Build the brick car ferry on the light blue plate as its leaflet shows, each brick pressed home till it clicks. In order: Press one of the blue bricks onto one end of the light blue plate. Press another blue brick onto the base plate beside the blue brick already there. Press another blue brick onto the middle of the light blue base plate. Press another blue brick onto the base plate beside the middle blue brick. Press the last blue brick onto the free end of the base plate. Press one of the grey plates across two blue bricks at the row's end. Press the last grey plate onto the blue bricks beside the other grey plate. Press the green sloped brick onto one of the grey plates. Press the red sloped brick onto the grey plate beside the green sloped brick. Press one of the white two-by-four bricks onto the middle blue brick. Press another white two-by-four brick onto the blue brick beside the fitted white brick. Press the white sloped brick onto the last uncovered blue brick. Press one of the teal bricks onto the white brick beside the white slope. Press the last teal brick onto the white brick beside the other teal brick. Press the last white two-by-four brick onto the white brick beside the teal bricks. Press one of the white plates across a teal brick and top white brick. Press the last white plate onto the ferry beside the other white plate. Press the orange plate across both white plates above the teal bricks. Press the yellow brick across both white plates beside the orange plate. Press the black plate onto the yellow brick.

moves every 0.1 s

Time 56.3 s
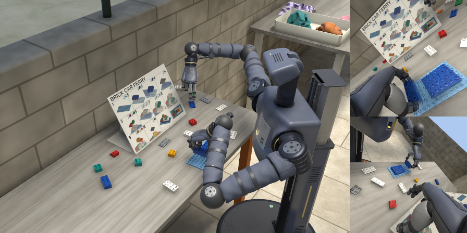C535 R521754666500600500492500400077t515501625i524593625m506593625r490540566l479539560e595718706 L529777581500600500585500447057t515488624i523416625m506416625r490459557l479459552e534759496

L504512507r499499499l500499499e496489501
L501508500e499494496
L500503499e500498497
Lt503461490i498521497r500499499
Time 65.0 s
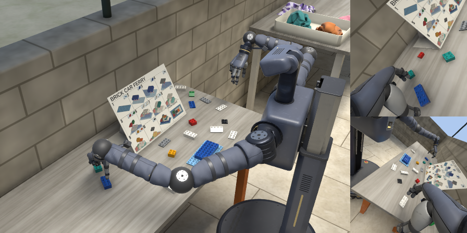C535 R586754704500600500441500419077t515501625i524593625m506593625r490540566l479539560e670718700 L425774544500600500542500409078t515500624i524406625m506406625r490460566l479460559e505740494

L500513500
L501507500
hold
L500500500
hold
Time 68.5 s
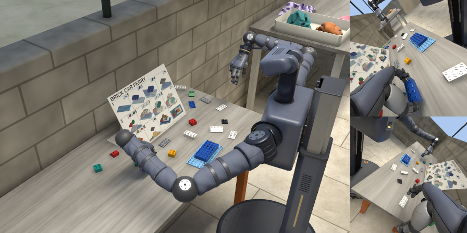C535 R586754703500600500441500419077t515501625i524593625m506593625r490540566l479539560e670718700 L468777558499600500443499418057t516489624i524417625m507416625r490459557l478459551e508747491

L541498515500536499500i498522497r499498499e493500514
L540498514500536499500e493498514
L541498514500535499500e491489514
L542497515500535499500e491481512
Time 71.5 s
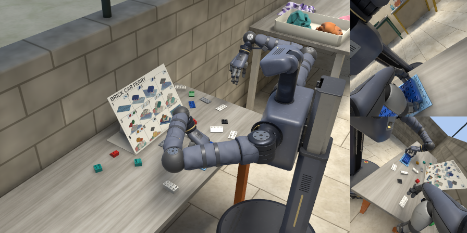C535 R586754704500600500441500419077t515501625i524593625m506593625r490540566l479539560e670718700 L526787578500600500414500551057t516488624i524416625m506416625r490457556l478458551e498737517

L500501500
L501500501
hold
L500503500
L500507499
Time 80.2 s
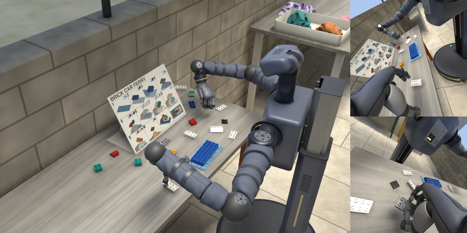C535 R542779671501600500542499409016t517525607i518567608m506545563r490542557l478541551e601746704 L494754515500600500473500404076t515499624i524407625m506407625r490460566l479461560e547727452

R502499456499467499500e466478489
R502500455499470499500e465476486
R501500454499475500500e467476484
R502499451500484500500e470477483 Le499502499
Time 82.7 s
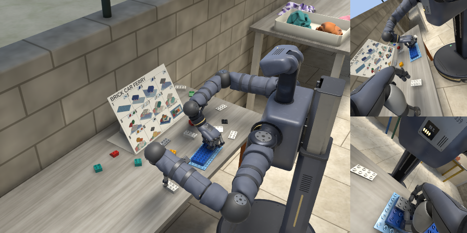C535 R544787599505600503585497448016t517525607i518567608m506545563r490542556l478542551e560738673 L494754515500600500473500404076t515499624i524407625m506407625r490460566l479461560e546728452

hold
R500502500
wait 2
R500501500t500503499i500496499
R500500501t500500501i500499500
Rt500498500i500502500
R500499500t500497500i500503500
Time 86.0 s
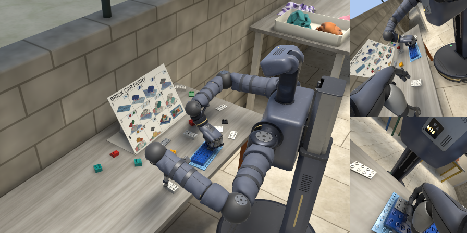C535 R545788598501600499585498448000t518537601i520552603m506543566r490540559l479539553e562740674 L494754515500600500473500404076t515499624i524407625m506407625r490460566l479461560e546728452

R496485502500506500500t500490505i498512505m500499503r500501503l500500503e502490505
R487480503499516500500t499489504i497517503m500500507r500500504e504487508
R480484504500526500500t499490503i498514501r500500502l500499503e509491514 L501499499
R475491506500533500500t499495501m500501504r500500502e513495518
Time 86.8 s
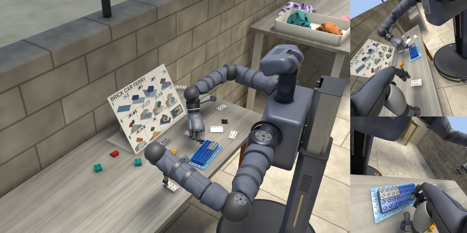C535 R526781603501600499513499401018t517524607i517570608m506543574r490540565l478539559e570734686 L494754515500600500473500404076t515499624i524407625m506407625r490460566l479461560e546728452

R479500505500538501500e513487514 Le499501499
R479501505500539501500e510484511
R479500505500539501500e509482509
R480499505500538501500e504480503
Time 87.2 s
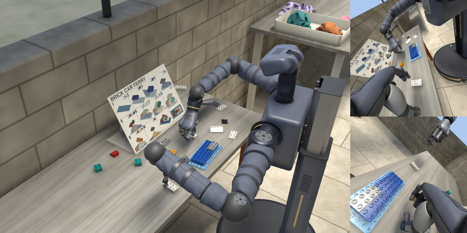C535 R517781605500600499455499411018t517524607i517570608m506543574r490540566l478539559e574727690 L494754515500600500473500404076t515499624i524407625m506407625r490460566l479461560e546728452

R480500505500538501500e501479500
R480501505500539500500e496483495
R480501504500539500500e491488490
R479501504500538501500
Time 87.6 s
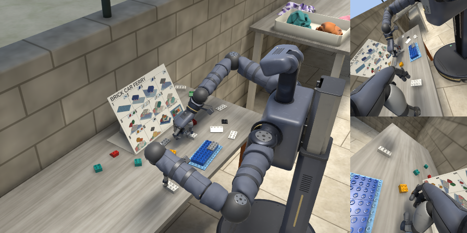C535 R508781607499600499413499451018t517524607i517570608m506543574r490540566l478539559e573720688 L494754515500600500473500404076t515499624i524407625m506407625r490460566l479461560e546728452

R478500505501539501500
R477500505501539500500
R476500505501539500500e478498473
R475501505501538501500e477498469
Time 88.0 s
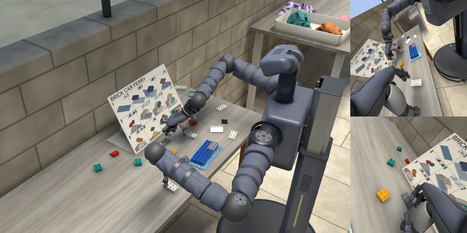C535 R499781610499600499400499501018t517524607i517570608m506543574r490540566l478539559e565720679 L494754515500600500473500404076t515499624i524407625m506407625r490460566l479461560e546728452

R474501506501536501500e479499469
R476501506501530500500
R479500505501523500500
R485500503501516500500
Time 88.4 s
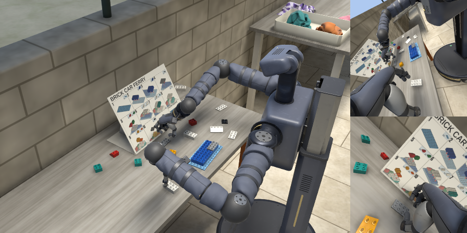C535 R487781613499600500412499548018t517524607i517570608m506543574r490540566l478539559e557720667 L494754515500600500473500404076t515499624i524407625m506407625r490460566l479461560e546728452

R490500502500510500500
R495500501500505500500
hold
hold
hold
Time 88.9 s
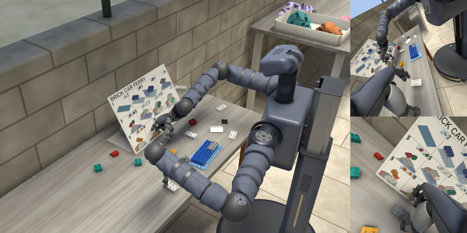C535 R485781613499600501416499554018t517524607i517570608m506543574r490540566l478539559e555721664 L494754515500600500473500404076t515499624i524407625m506407625r490460566l479461560e546728452

hold
R500500501
R499500501
hold
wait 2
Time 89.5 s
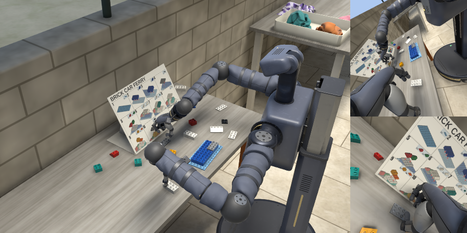C535 R485781613499600501416499554018t517524607i517570608m506543574r490540566l478539559e555721664 L494754515500600500473500404076t515499624i524407625m506407625r490460566l479461560e546728452

R501508500
R502517500
R501524499
R500525500500499501500
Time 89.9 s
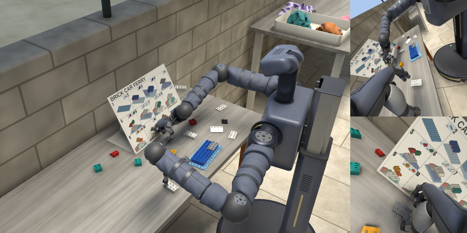C535 R485786613499600501416499553018t517524607i517570608m506543574r490540566l478539559e555725664 L494754515500600500473500404076t515499624i524407625m506407625r490460566l479461560e546728452

R501520500e499509499
R501513500e499502498
Re499501498
R500501500
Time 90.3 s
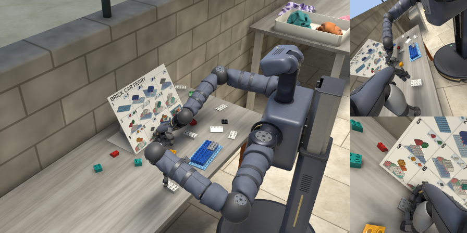C535 R485794613498600501415498553018t517524607i517570608m506543574r490540566l478539559e554727663 L494754515500600500473500404076t515499624i524407625m506407625r490460566l479461560e546728452

hold
hold
R500500500501501500500t501504500i501496500
Rt501505500i501495500
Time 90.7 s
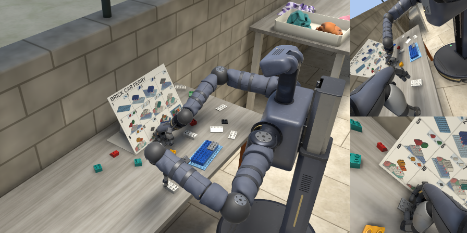C535 R485794613498600502416498554016t517526607i517569608m506543574r490540566l478539559e554727663 L494754515500600500473500404076t515499624i524407625m506407625r490460566l479461560e546728452

Ri500495500
Ri500495500
Ri500495500
Rt500499500i500499500
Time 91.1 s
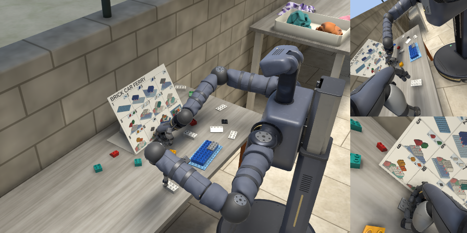C535 R485794613498600502416498554011t518528607i518564608m506543574r490540566l478539559e554727663 L494754515500600500473500404076t515499624i524407625m506407625r490460566l479461560e546728452

R500499500t499500499i500498499m500500499r500500499
R501497500t500502498i501498498m500500497r500500497l501501498
R501490500500497500500t500504498i501495498
R502484500499492500500m500500497r500500497l501501497
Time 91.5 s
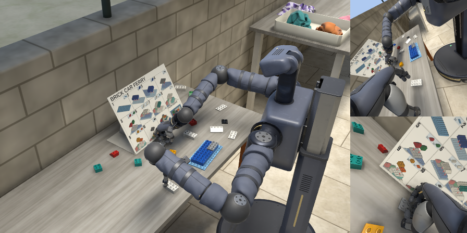C535 R486791613498600501414498550011t517528606i518564608m506543572r490540563l479539558e554726663 L494754515500600500473500404076t515499624i524407625m506407625r490460566l479461560e546728452

R506479500499483500500t500505498i501493498m500500497r500500497
R512477499500473500500m500500497l500500498
R518480498500466500500m500500497r500500497l500500498e520487532
R522484498500462499500m500500497r500500497l500500498e523489533
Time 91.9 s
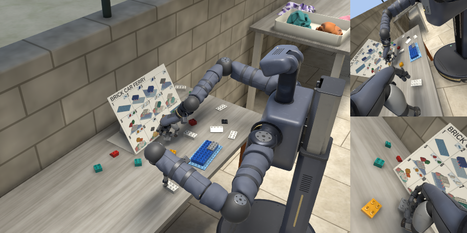C535 R490783612498600501401498516010t518528607i518564608m506543568r490540561l479540555e561721674 L494754515500600500473500404076t515499624i524407625m506407625r490460566l479461560e546728452

R523489498500461499500e523494530
R522493497499461499500m500500497r500501497l500501498e522499527
R521495497499461499500e520500523
R521496498499461500500e516502517
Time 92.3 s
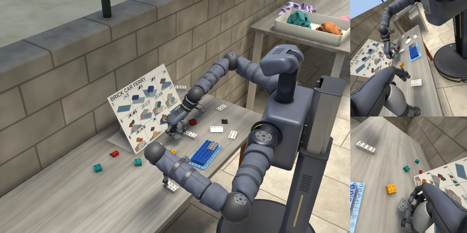C535 R501779611499600500413499451010t518529607i518564608m506543565r490541557l479541553e570719686 L494754515500600500473500404076t515499624i524407625m506407625r490460566l479461560e546728452

R521497498499461500500m500501498r499501499l500501498e512508513
R520498497500461499500
R520499497500462499500
R520499497499461499500m500501499r500501499
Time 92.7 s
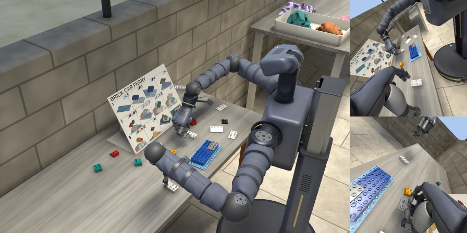C535 R510778609499600500455499411011t517529607i518564608m506544563r490542557l478542551e574724690 L494754515500600500473500404076t515499624i524407625m506407625r490460566l479461560e546728452

R520499498499461499500
R521499497500461499500
R522500496500461499500e488510488
R522500496500461498500
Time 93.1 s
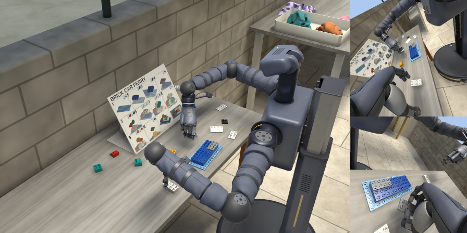C535 R519777608499600499505499400011t517529607i518564608m506545562r490543556l478542551e571731687 L494754515500600500473500404076t515499624i524407625m506407625r490460566l479461560e546728452

R523500497500461499500
R524500497500461499500
R525502496501462499500e485500482
R526504496501464499500
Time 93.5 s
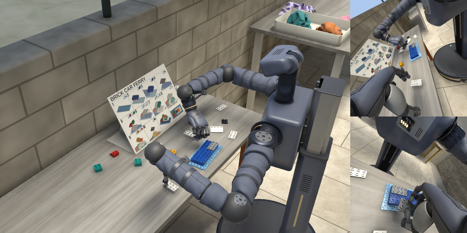C535 R530778606500600499565499424011t517529607i518564608m506545562r490543556l478542551e565734680 L494754515500600500473500404076t515499624i524407625m506407625r490460566l479461560e546728452

R523506497501470499500
R519509498501476499500
R512512499501485499500t500503499i501494497r500501500
R505512499500493499500t500501499i500496498m500500501
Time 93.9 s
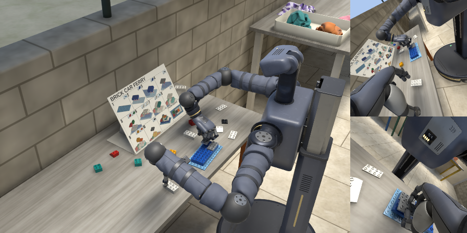C535 R537782605501600500585499448011t517529607i518564608m506545562r490543556l478542551e562736676 L494754515500600500473500404076t515499624i524407625m506407625r490460566l479461560e546728452

R501508500m500499503r500500502l501499502
Rm500499504r500499503
Rl501499503
Rm500500502r500499502
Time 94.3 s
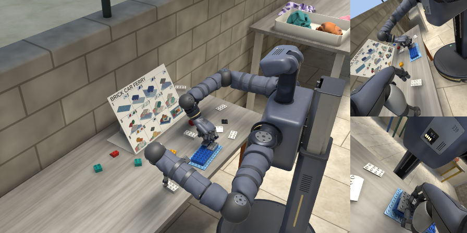C535 R537783605502600499586498449011t517529607i518564608m506544566r490542559l479540553e562737676 L494754515500600500473500404076t515499624i524407625m506407625r490460566l479461560e546728452

R500501500500501500500
R500505500499505500500
R500509500498509499500
R501508500498506499500e505503506
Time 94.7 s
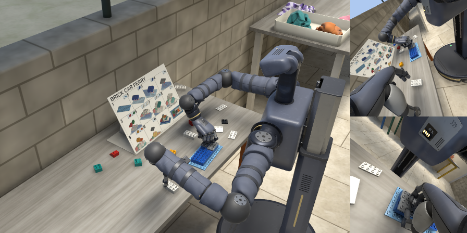C535 R537786605503600497581496442011t517529607i518564608m506544567r490542560l479540554e563739677 L494754515500600500473500404076t515499624i524407625m506407625r490460566l479461560e546728452

R502504500
R501502499
hold
R500502500i501496498
Rt500502499
Ri501495498m500500499r500500499l500500499
Rt500503499i501494498m500500498r500501498l500501499
Ri501495498
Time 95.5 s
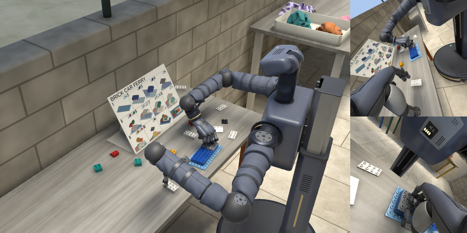C535 R538787605503600497581496442011t518529607i518564608m506544565r490542558l479541553e564739678 L494754515500600500473500404076t515499624i524407625m506407625r490460566l479461560e546728452

R500501500t500501500i500498500m500500501r500500501l500500501
R500500500t500499500i500501500
Rt500497500i500502500
Rt500496501i500504500
R500496500t499497500i499505500m500500502r500499501l500500501
R500493499m500499504r500498503l501499503
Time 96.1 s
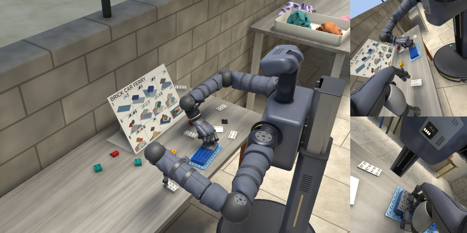C535 R538786605503600497581496442016t518525607i518567608m506544567r490542560l478540554e564739678 L494754515500600500473500404076t515499624i524407625m506407625r490460566l479461560e546728452

R499494496501500501500m500499505r500498503l501498503
R498497494502500502500m500499505r500499503l501499503
R499499496502500501500m500500503r500500502l500500502
Rm500500502r500500502
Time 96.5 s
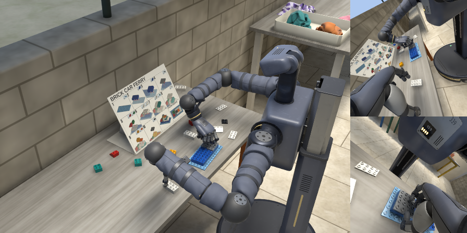C535 R537784603501600499581499442017t517525607i517569608m506543573r490540564l479539558e562738676 L494754515500600500473500404076t515499624i524407625m506407625r490460566l479461560e546728452

R500500500r500500502l500500502
Rl500500501
Rt501504500i501496500
Rt501512500i502488500
Ri501488500
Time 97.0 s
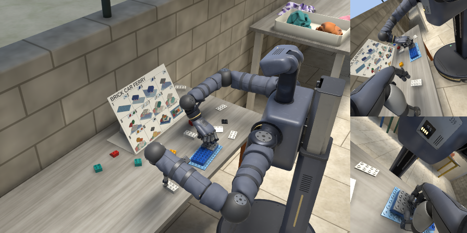C535 R537785603501600499581499442011t518528607i518565608m506543574r490540566l479539559e562738676 L494754515500600500473500404076t515499624i524407625m506407625r490460566l479461560e546728452

R500503500i500495500
R500506500t500499500i500499499
R500507500t500496498i501497498m500500499r500501499l500500499
R500507500t499498500i500498500m500500501r500500501l501500500
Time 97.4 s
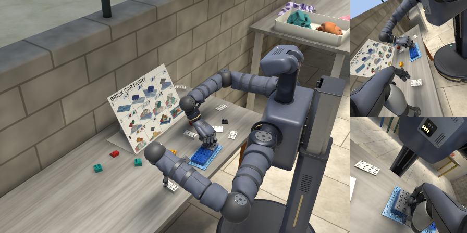C535 R537786603501600499581499442001t518535606i518559607m506543574r490540565l479539559e562739676 L494754515500600500473500404076t515499624i524407625m506407625r490460566l479461560e546728452

R500508500t500501501l500500501
R500511501m500500501l500500501
R500515501t500503502
R500518501t500499501i500499500m500500499r500500499l500500499
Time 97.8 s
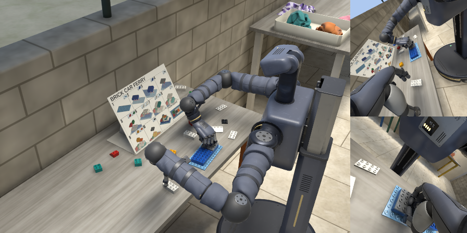C535 R537788603501600499581499442000t518536604i519557606m506543575r490540567l479539560e562740676 L494754515500600500473500404076t515499624i524407625m506407625r490460566l479461560e546728452

R499517501t500501501i500497500m500500497r500500497l500500497
R499517501500500499500t501501501i501496500l501500497
Rm500500497r500500497
Ri500497501m500500497r500500497l501501497
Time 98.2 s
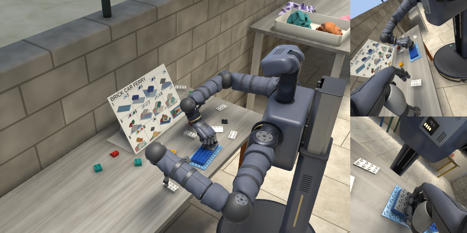C535 R537788602501600498581498442000t518538602i519555604m507543572r491540563l479539557e563741676 L494754515500600500473500404076t515499624i524407625m506407625r490460566l479461560e546728452

R498512503501501500500l500500498
R499498504501502500500t500496504i499503503m500500499r500500499l500500499e502495504
R498482508500505500500t500490505i498511504m500500502r500500502l500500502e506487511
R497476524499511501500t499484503i498517502m500499503l500499503e516487523
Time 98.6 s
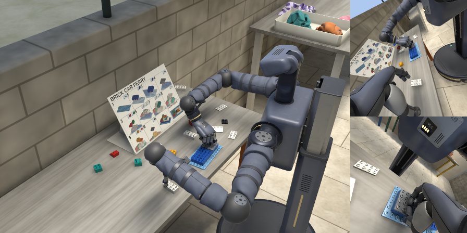C535 R537785604501600498579498439001t518535605i518558607m507543570r491540562l479539556e564738678 L494754515500600500473500404076t515499624i524407625m506407625r490460566l479461560e546728452

R497482542500518501500i498515501m500499503e528489535
R495492552500524500500t499491501i499508500m500501503r499500502l500500502
R493497554500528499500t499496500
R493499554500530499500r500500502l500500501
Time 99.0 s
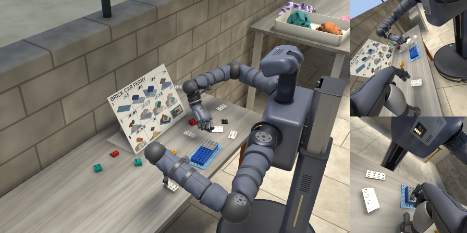C535 R535780625500600498553498415022t517521607i517573608m507543574r490540565l479539559e579736694 L494754515500600500473500404076t515499624i524407625m506407625r490460566l479461560e546728452

R494500552500531500500l500500501e545496530
R495500550500533500500
R494500549501533500500
R494501548501533500500
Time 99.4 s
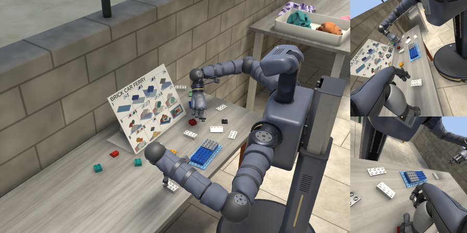C535 R532780648500600498506498400023t516521607i517573608m507544574r490540566l479539560e599735705 L494754515500600500473500404076t515499624i524407625m506407625r490460566l479461560e546728452

R494500547500534500500
R495499547500535500500e538495511
R495499547501534500500e533493508
R494500546501534500500e531494506
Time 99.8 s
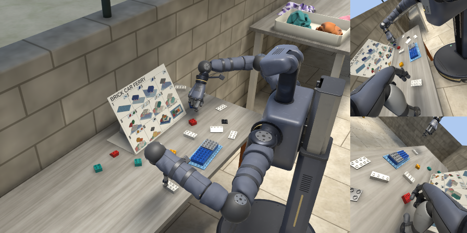C535 R530780669499600498455498411023t516521607i517573608m507544574r490540566l479539560e615733710 L494754515500600500473500404076t515499624i524407625m506407625r490460566l479461560e546728452

R494501547500534500500e527497504
R494500548500533501500e525495503
R494499549500533501500
R494499550501532500500
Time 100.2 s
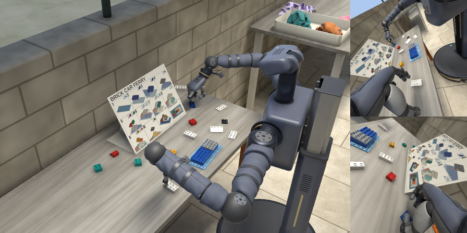C535 R527780691498600498416498446023t516521607i517573608m507544574r490540566l479539560e626731711 L494754515500600500473500404076t515499624i524407625m506407625r490460566l479461560e546728452

R494500551501531500500
R493500552500529500500
R493500551500526500500
R494500544501521500500
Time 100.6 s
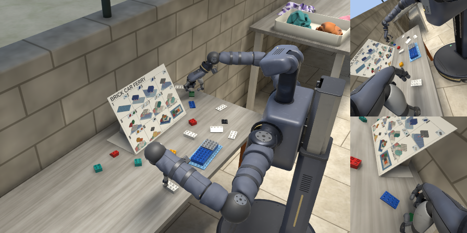C535 R525780714498600499401498487023t516521607i517573608m507544574r490540566l479539560e628730711 L494754515500600500473500404076t515499624i524407625m506407625r490460566l479461560e546728452

R495500536501515500500
R497500526501510500500
R498500517501506500500
R499500508
